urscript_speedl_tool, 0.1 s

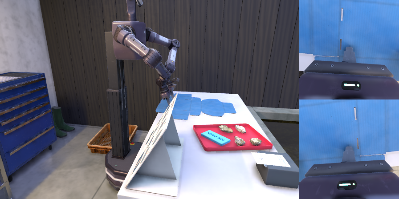R 155 524 1420, 34 93 -10, -27 0 -96, 0. L 203 524 1609, 34 94 -9, -26 0 -96, 0. Base. Camera 1342, -1 31 95, 100 2 0

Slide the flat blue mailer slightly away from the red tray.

speedl(in_tool([-0.015, 0.006, -0.011, 0.00, 0.00, 0.00]), a=5) # right
rq_move(255) # right
speedl(in_tool([-0.016, 0.003, -0.011, -0.03, 0.02, 0.01]), a=5) # left
rq_move(255) # left
set_base([0.000, 0.000, 0.00])
